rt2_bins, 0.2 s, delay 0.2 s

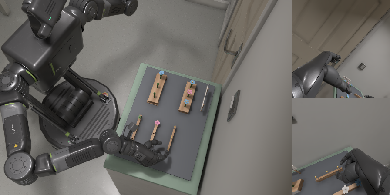R 648 -94 71, 29 71 -64, 93 -38 0, 16, tips 15 25 124, 15 69 126, 6 43 74, -10 40 66, -21 39 59. L 285 396 291, 69 -72 -9, -72 -67 -21, 96, tips 15 12 123, 21 -106 124, 4 -106 125, -13 -107 122, -28 -104 102. Base. Camera 745 -391 1240, -21 35 -92, 85 53 1

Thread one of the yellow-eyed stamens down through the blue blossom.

0 128 128 128 128 128 129 215 128 128 128 128 128 128 128 128 128 128 128 128 128 128 128 128 128 128 128 128 128 0 128 128 128 128 128 128 128 128 128 128 128 128 128 128 128 128 128 128
